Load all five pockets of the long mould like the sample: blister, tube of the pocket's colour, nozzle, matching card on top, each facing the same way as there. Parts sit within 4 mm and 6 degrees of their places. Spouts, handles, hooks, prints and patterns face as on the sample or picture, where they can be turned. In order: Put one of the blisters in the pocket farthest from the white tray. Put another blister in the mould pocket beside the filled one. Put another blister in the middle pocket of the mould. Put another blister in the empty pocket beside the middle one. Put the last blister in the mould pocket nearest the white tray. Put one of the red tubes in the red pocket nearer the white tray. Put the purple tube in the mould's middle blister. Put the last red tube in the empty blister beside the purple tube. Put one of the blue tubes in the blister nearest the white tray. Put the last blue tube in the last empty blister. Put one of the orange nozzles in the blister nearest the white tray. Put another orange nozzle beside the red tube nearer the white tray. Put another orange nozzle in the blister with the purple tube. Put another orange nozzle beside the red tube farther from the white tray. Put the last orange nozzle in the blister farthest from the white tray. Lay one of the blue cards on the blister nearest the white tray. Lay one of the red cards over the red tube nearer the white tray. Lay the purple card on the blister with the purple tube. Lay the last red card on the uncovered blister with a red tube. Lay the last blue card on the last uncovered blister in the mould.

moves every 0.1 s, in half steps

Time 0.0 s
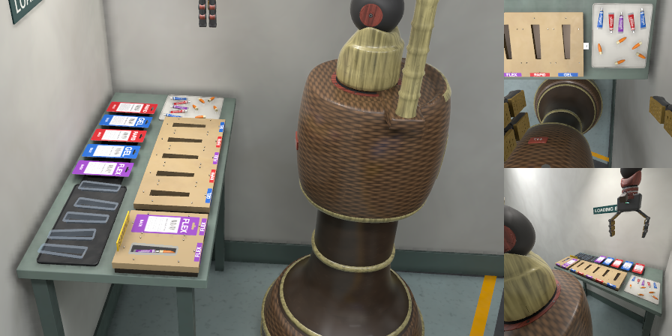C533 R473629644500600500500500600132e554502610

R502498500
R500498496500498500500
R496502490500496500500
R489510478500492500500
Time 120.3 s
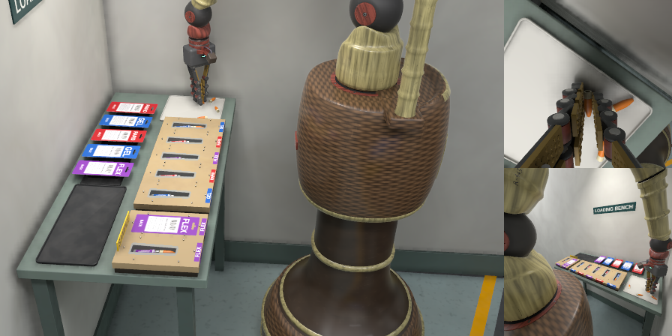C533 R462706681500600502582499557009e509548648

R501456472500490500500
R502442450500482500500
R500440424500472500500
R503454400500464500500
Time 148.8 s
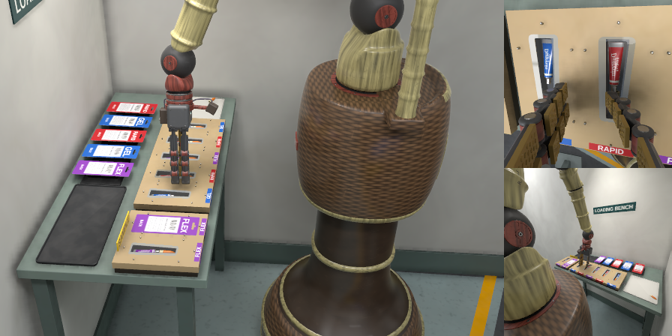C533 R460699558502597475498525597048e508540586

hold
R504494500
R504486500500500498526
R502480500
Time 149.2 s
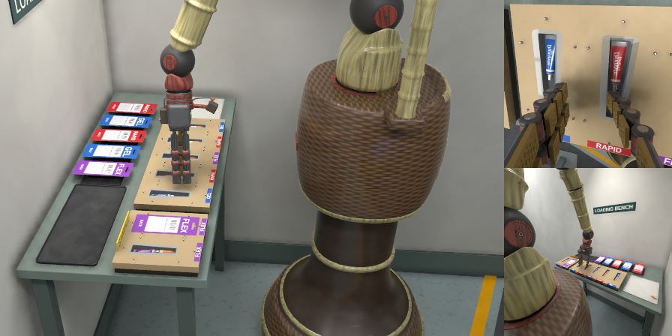C533 R460698558503597475495525597048e509540586

R502478502
R502480502
R502480502
hold
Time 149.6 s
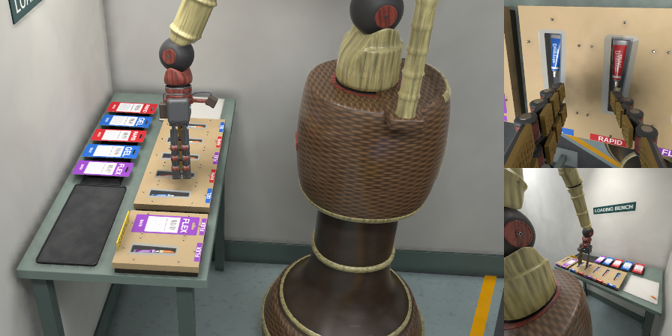C533 R460694558503597475495525597057e510537587

hold
hold
hold
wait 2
R502494502
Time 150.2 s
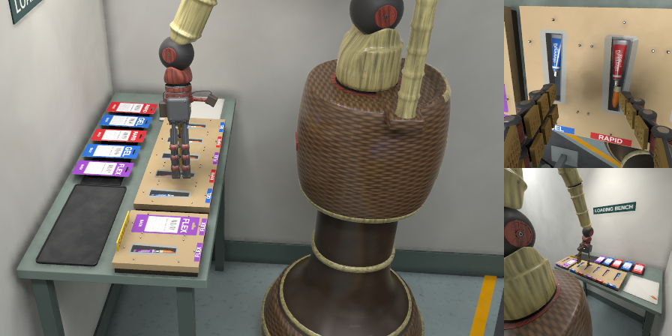C533 R460694558503597475495525597074e511537587

R502492502500502502460
R502492510500504500460
R503494522500510498460
R504494548502522494500
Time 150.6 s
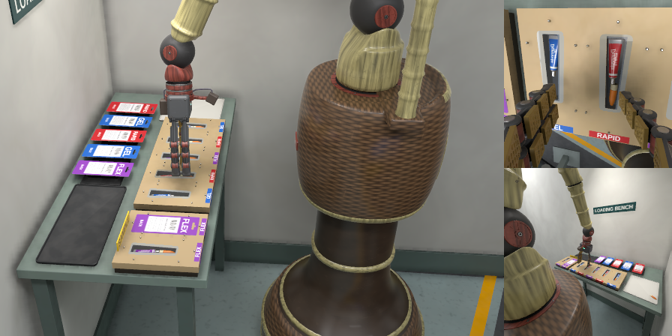C533 R460693560503597475499525597074e511536588

R508496572506534492500
R511496596508544490460
R513498608510552488460
R512498614512556488465
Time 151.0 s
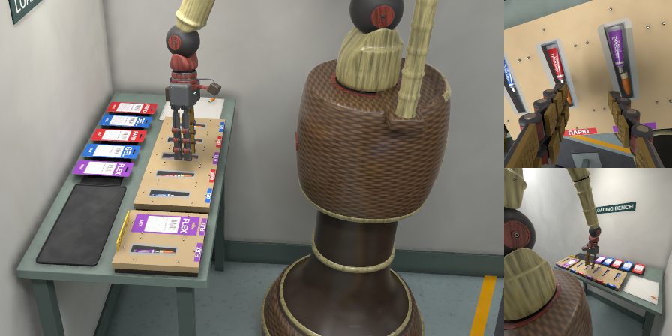C533 R462692579502598479531520593043e511533597

R512498614512556490500
R512498616512556490500
R512498616510556490500
R510498616512556492500
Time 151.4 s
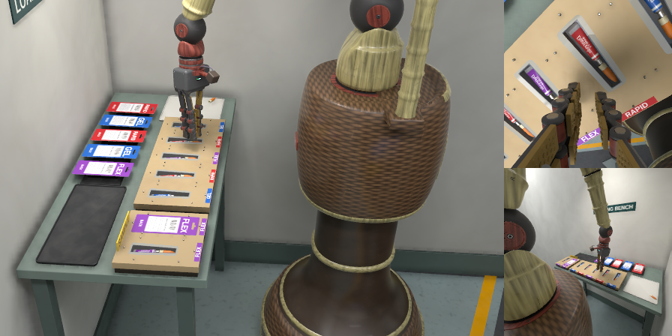C533 R464693604502599485567510573017e511531609

R512498616512556492500
R512498614512556494500
R510498616512558496500
R510496616512558496500
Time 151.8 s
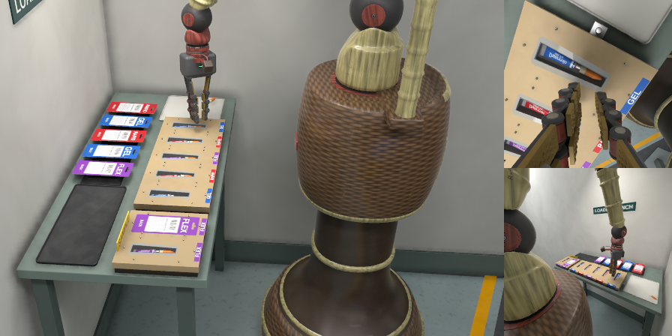C533 R466693629501600491592503539017e512531621

R512498614512556496500
R510498614512556496500
R510498614512558498500
R510496614512558500500
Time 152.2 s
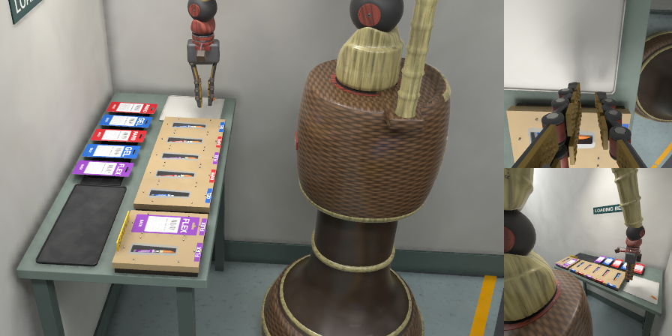C533 R468693653501600497600499498017e513532633

R510496612512556500500
R511500602510550500500
R509504586510544502500
R506512566508534502500
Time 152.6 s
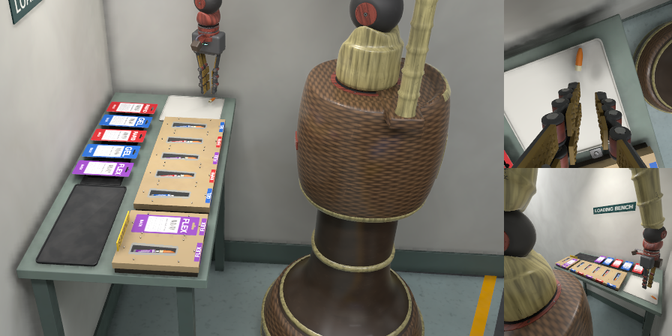C533 R471693676500600503592501461017e516535643

R505520546506524500500
R503520526504514500500
R502514512504506500500
hold
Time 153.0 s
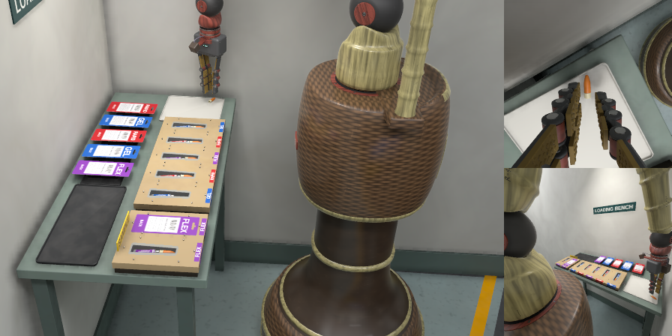C533 R471698683500600506587502450017e515539647

R500498498
hold
hold
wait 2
R502496496
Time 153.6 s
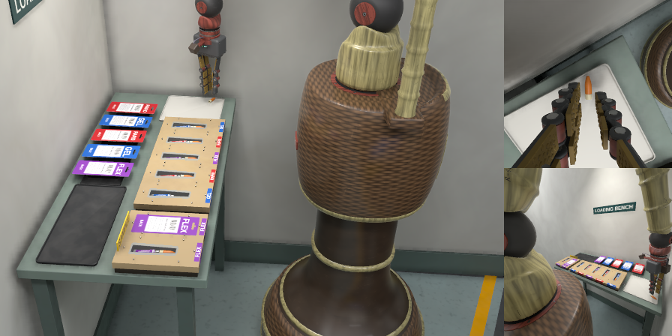C533 R471698683500600506587503450017e514539647

hold
hold
hold
R502502500
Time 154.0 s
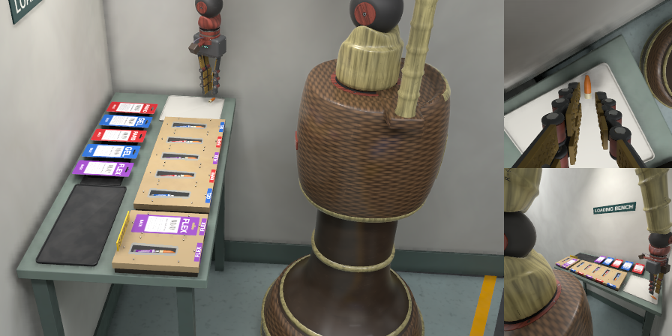C533 R471698682500600506587503450017e514539647

R504510502
R504520500
R502528498
R502526498
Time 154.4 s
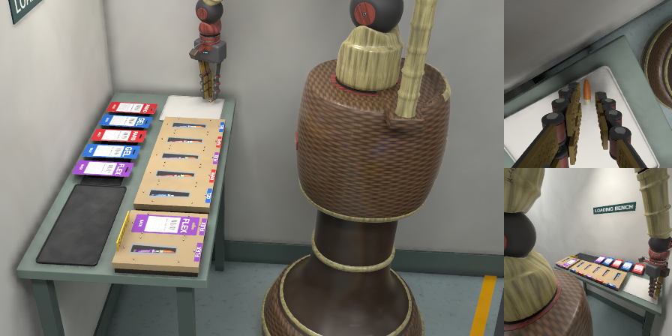C533 R471704683501600506587503450017e513543648

R502518496
R500508488500500502500
R501500482
R500498488
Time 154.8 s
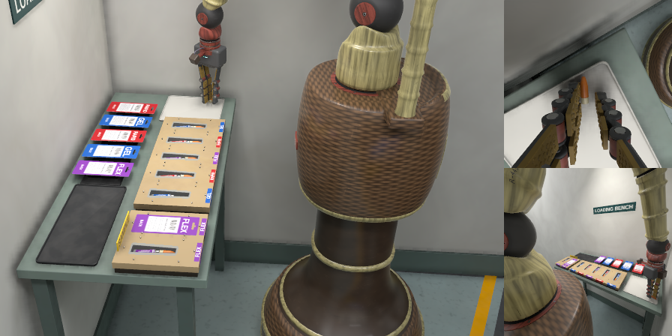C533 R471706681500600506587503450017e511544648

hold
R502500502
R502502502
hold
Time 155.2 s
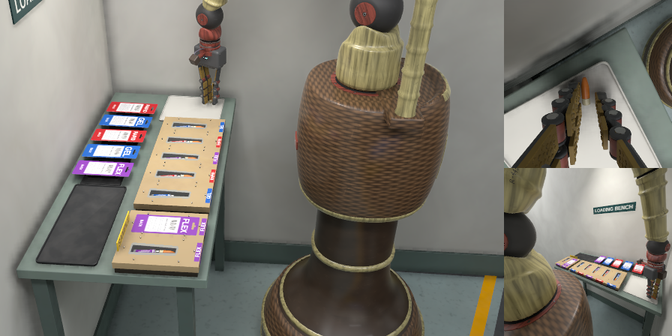C533 R471707681500600506587503450017e511545649

hold
R502498498500500500491
hold
hold
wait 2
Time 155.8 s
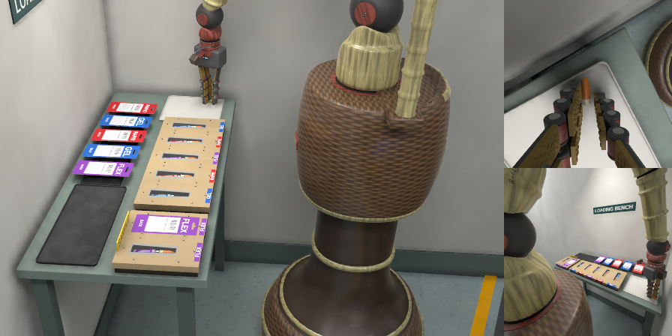C533 R471707681500600506587503450011e511545649

hold
hold
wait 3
R502488498500498500500
R502478494500494500500
